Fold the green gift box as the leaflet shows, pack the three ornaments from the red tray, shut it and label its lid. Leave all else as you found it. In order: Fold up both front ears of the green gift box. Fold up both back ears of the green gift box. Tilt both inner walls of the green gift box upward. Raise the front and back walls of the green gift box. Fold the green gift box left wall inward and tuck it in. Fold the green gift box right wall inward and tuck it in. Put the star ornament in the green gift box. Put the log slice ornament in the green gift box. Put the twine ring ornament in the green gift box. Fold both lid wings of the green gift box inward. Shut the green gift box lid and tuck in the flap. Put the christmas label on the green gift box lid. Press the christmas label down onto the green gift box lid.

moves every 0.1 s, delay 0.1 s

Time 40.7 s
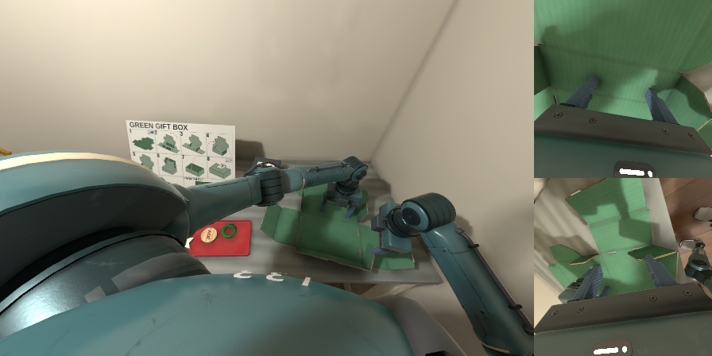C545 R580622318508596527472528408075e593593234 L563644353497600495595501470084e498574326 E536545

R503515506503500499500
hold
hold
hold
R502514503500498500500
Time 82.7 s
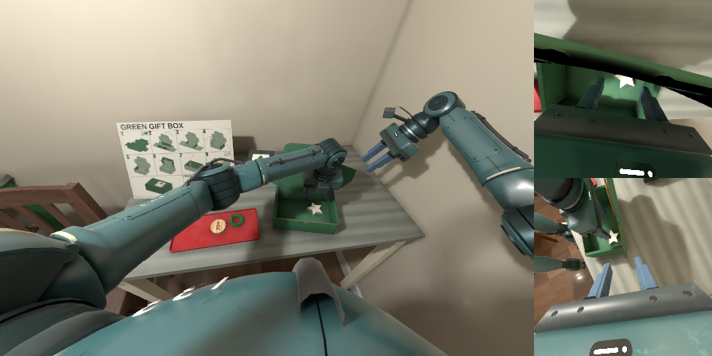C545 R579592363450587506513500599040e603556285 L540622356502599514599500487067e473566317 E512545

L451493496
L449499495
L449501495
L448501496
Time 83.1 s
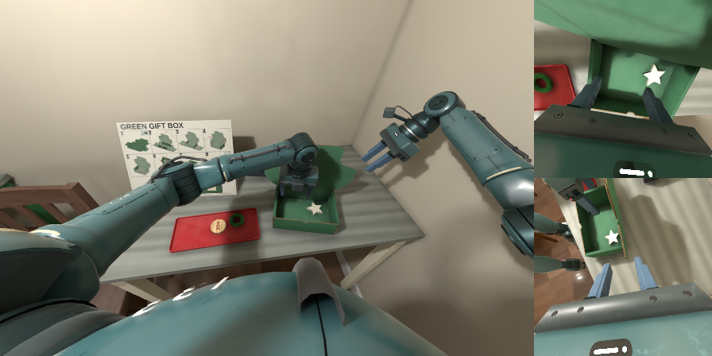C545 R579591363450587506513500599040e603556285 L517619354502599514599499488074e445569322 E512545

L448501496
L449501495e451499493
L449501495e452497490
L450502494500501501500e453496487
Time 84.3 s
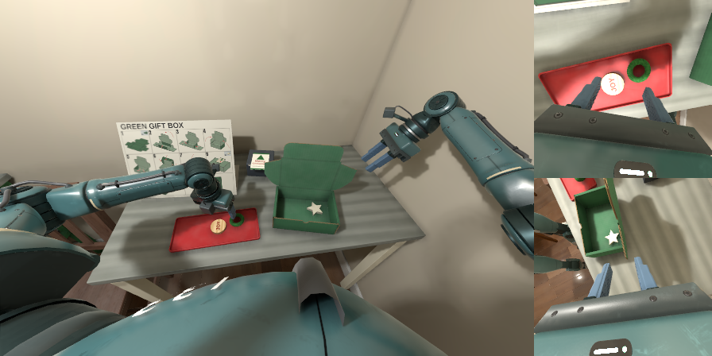C545 R579591363450587506513500599040e603556285 L457628338504599514595500469074e388564298 E512545

hold
L498501499
hold
hold
hold
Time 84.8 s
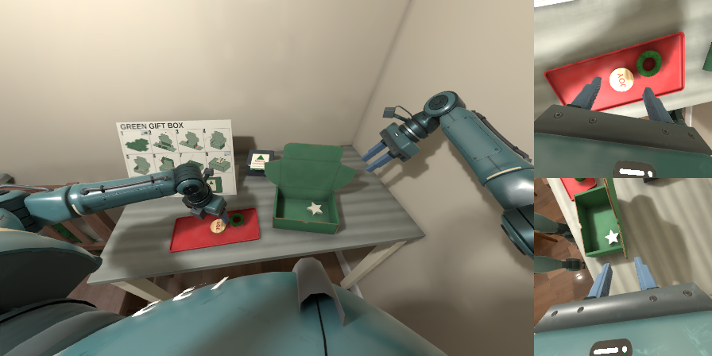C545 R579591363450587506513500599040e603556285 L455629337505599513594500467074e386563296 E512545

L500511500500500500497
L500522500500500500496
L500525500
L500522500
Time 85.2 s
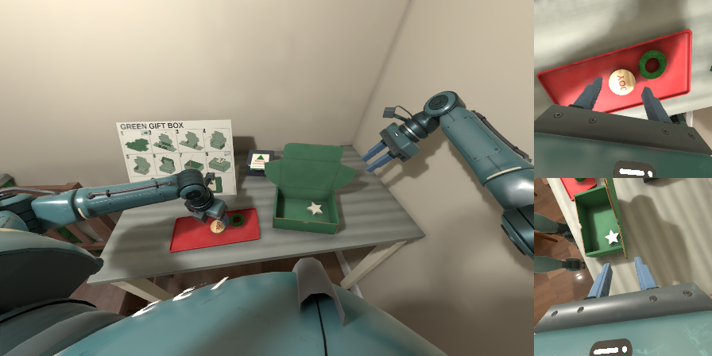C545 R579591363450587506513500599040e603556285 L455636337505599513594500467070e387566296 E512545

L500518500
L500515500e504503502
L500509500
hold
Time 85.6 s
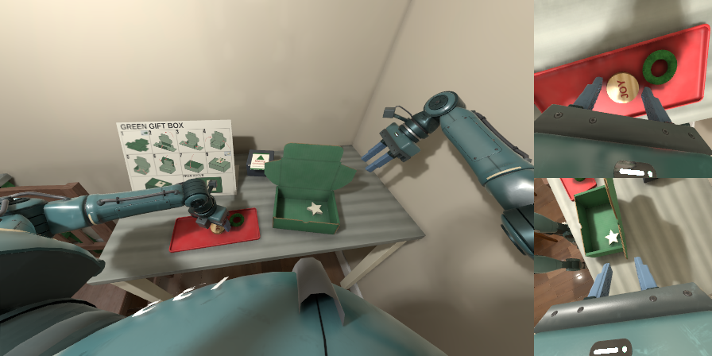C545 R579591363450587506513500599040e603556285 L455642337505599513594500467070e388568296 E512545

L500500500
L500500500500499500497
L500500500500499500496
hold
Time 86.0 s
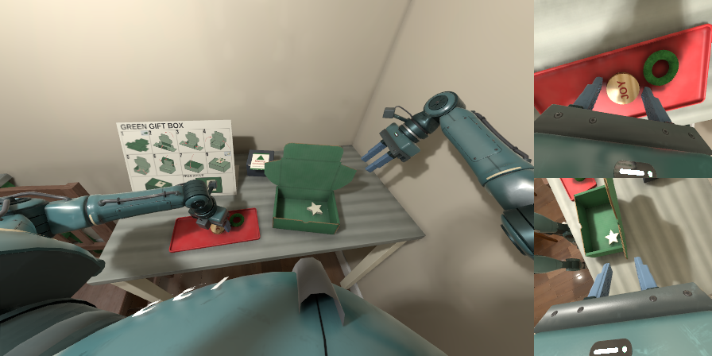C545 R579591363450587506513500599040e603556285 L455643337505599513595500467066e389568296 E512545

L500499500500500500497
hold
L500500501500500500497
hold
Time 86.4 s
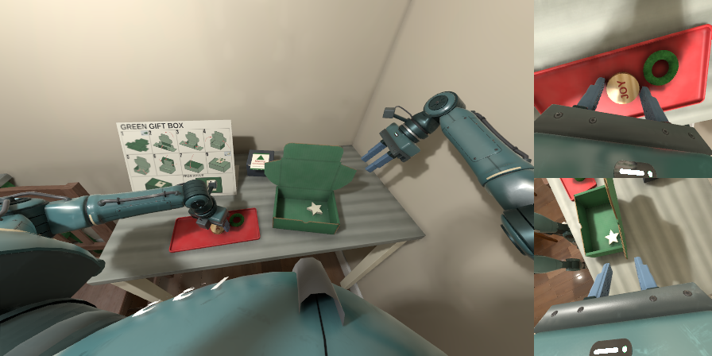C545 R579591363450587506513500599040e603556285 L455642337505599513595500467060e389568296 E512545

L500500500500501500497
hold
L500500500500500500497
hold
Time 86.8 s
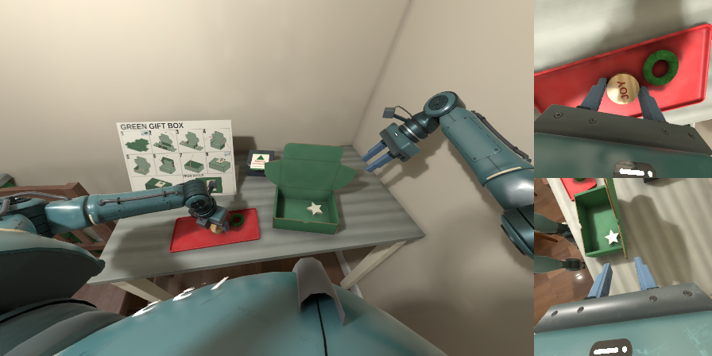C545 R579591363450587506513500599040e603556285 L455642337505599513594500467054e389568296 E512545

L500500500500500500497
hold
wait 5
L500484500
L502469501500499500500
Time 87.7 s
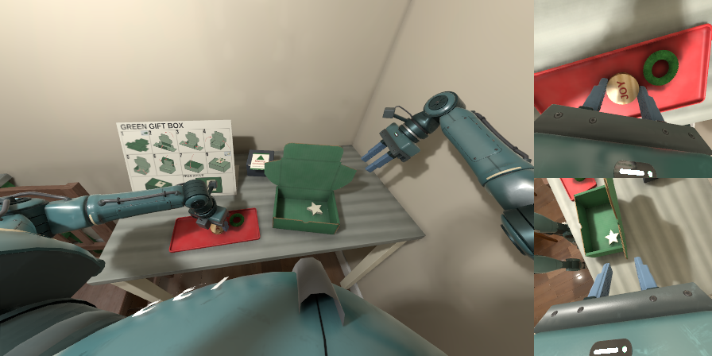C545 R579591363450587506513500599040e603556285 L455640337505599513594500467053e388567296 E512545

L511462506500497500500
L523464512499495500500
R500500501 L534472517499493500500
L540480520500491500500
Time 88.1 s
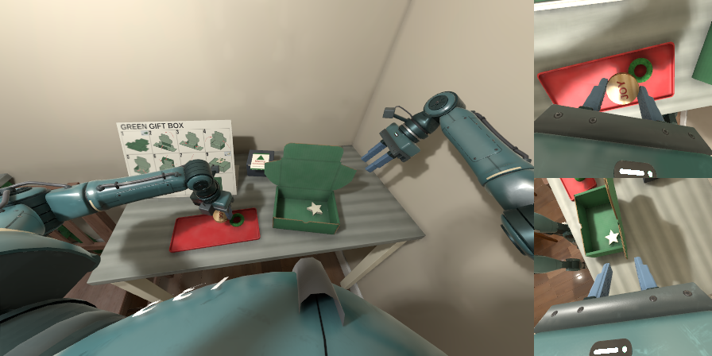C545 R579591363450587506513500599040e603556285 L462626340504599513596500472053e391565300 E512545

L543485521500490500500
L544487521500491500500
L546490518500494500500e546502526
L548493515500497500500
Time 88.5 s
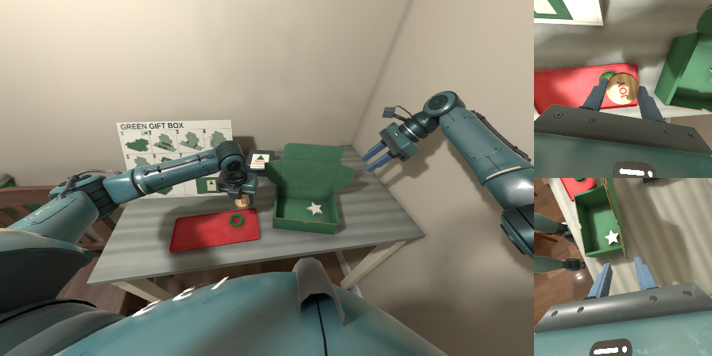C545 R579591363451587506513500599040e603556285 L483620350502599514599500486053e413569314 E512545

L550497512
L550500510
L551501509
L551502509
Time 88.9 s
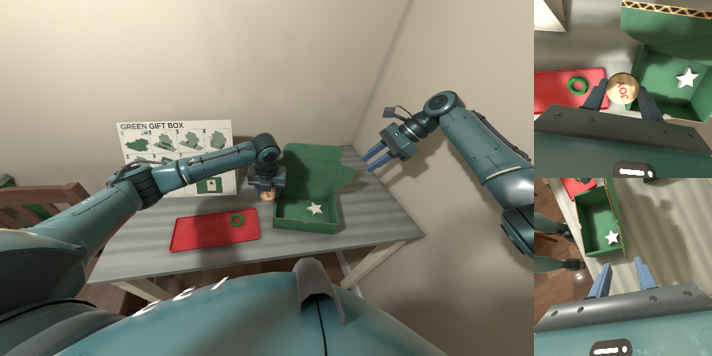C545 R579591363451587506513500599040e603556285 L502619355502599513599500487053e429570320 E512545

L549505509
L546511508
L531526506
L515541503e519511492
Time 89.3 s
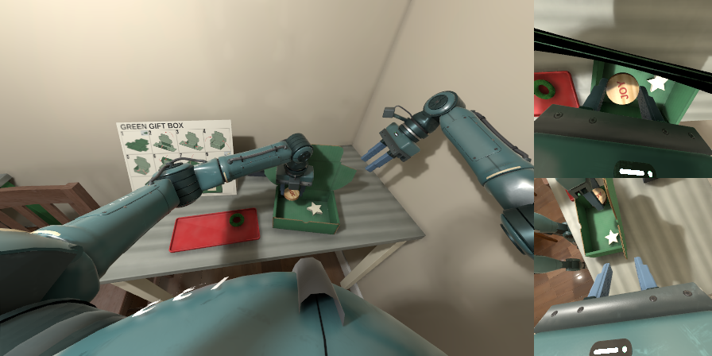C545 R579591363451587506513500599040e603556285 L522623358501599514599500487053e451569321 E512545

L504543501e509512492
L500535501
L500525500
L499518500500499500500
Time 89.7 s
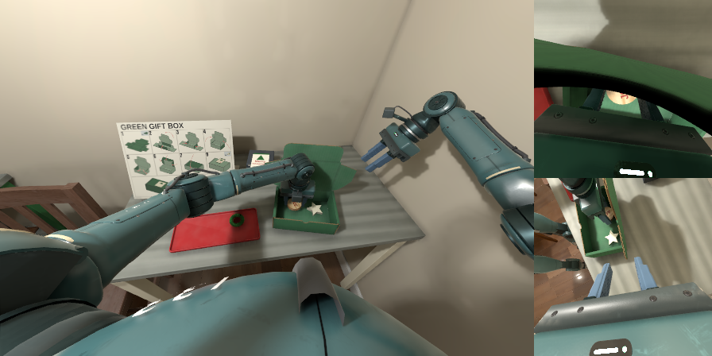C545 R579591363451587506513500599040e603556285 L524639359502599514599500487053e457574318 E512545

L500509500
L500503500
L500500500
hold
L500500500500500500514
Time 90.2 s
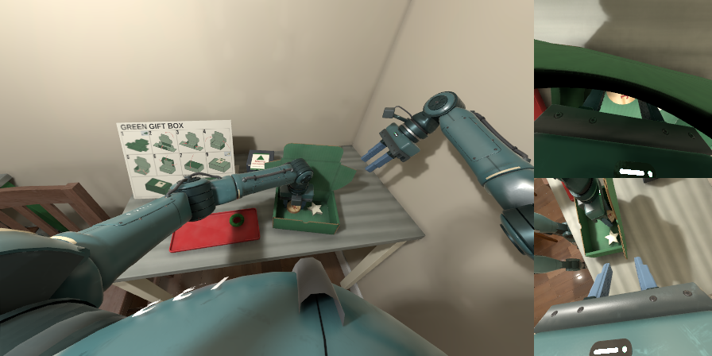C545 R579592363450587506513500599040e603556285 L524643359501599514599500488053e458576317 E512545

hold
hold
hold
hold
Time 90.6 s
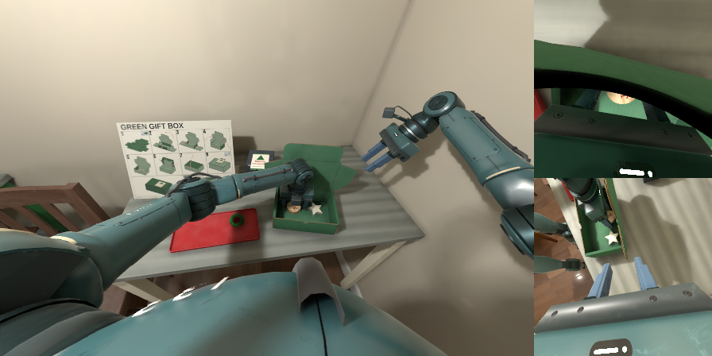C545 R579592363450587506513500599040e603556285 L524643359501599514599500488067e458576317 E512545

hold
L500497500
L500484500
L500468500
L499456500
L494453499500500500507
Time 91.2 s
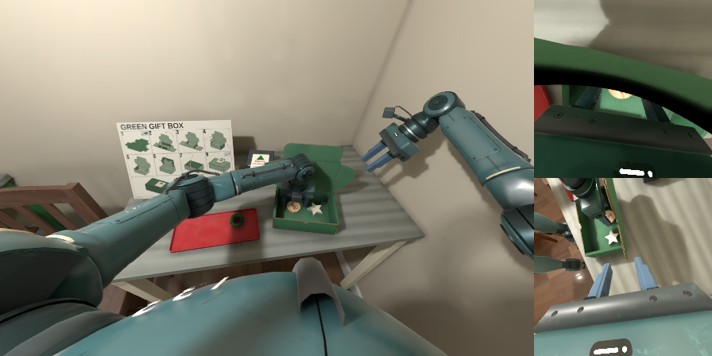C545 R579592363450587506513500599040e603556285 L525636359502599514599500488067e457574318 E512545

L479462496e473487510
L463476493
L452489492
L449497491
